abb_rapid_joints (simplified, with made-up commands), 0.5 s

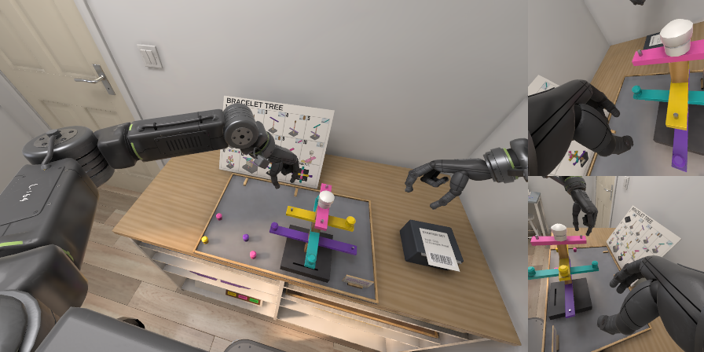R joints 104 64 -112 90 141 -60 -31, 493 -240 298, -38 32 -87, 65 76 0, 41, tips 12 12 104, 20 66 105, 6 66 105, -8 34 55, -18 33 50. L joints 78 45 -83 108 82 -55 19, 498 61 250, -16 -11 -98, -67 74 3, 19, tips 12 -17 104, 13 -62 106, 5 -37 62, -8 -34 55, -18 -33 49. Torso joints 804. Base. Camera 131 20 673, 65 17 -74, 26 -97 0
T_ROB_R: MoveAbsJ [104.0,63.6,-112.2,90.5,140.8,-60.2,-30.6], v10, fine, tool0;
T_ROB_R: g_MoveTo 41.2;
T_ROB_R: Set_thumb [12.3,12.3,104.3];
T_ROB_R: Set_index [20.4,66.1,104.9];
T_ROB_R: Set_middle [5.6,66.0,104.7];
T_ROB_R: Set_ring [-8.0,34.1,55.5];
T_ROB_R: Set_little [-17.7,33.1,50.0];
T_ROB_L: MoveAbsJ [78.5,44.6,-82.6,107.5,81.7,-54.7,18.6], v10, fine, tool0;
T_ROB_L: g_MoveTo 19.4;
T_ROB_L: Set_thumb [12.4,-17.1,104.3];
T_ROB_L: Set_index [12.7,-61.6,105.6];
T_ROB_L: Set_middle [5.4,-36.8,62.1];
T_ROB_L: Set_ring [-8.2,-33.9,55.4];
T_ROB_L: Set_little [-18.3,-33.2,49.4];
Set_torso [804.3];
Set_base [0.0,0.0,0.0];

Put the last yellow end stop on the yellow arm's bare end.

T_ROB_R: MoveAbsJ [103.9,63.4,-112.2,90.3,140.8,-60.1,-30.6], v10, fine, tool0;
T_ROB_R: g_MoveTo 41.1;
T_ROB_R: Set_thumb [12.4,11.8,104.1];
T_ROB_R: Set_middle [5.4,66.6,104.7];
T_ROB_R: Set_little [-17.2,33.2,49.6];
T_ROB_L: MoveAbsJ [62.4,69.8,-86.5,124.7,49.3,-41.1,54.1], v300, fine, tool0;
T_ROB_L: g_MoveTo 18.7;
T_ROB_L: Set_thumb [12.4,-17.8,104.3];
T_ROB_L: Set_index [13.0,-60.7,105.6];
T_ROB_L: Set_middle [5.4,-36.8,61.8];
T_ROB_L: Set_ring [-8.2,-34.0,55.4];
T_ROB_L: Set_little [-17.3,-33.2,50.3];
Set_base [-0.1,-0.2,0.0];
